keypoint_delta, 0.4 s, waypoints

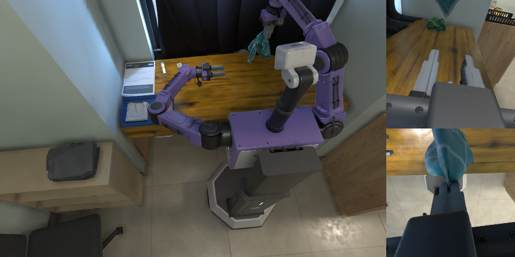R 319 734 888, 0 100 0, 97 0 24, 3. L 126 973 889, 100 5 8, 8 0 -100, 34. Base. Camera 1179, -4 88 47, 100 4 0

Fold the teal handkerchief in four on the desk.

R500494491495501508505501493 L539522502499455501498455501 B500500500
